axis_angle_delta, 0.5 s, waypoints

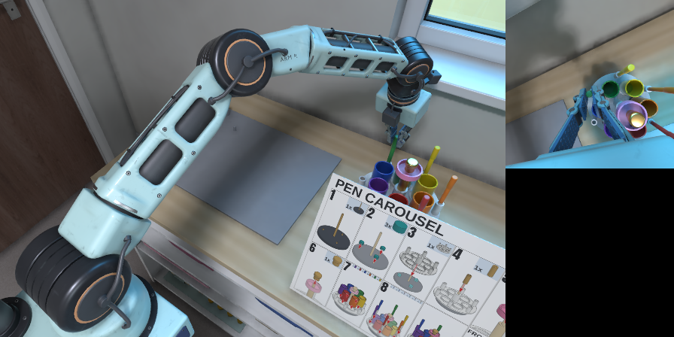R 739 -227 176, 34 -5 -94, -17 -99 -1, 12. Base. Camera -7 -331 822, 53 40 -74, 57 -82 -4

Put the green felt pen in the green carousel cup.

position: 0.0 0.0 -0.1; rotation: 1.00 -0.01 -0.01 0.5; gripper: 2.7
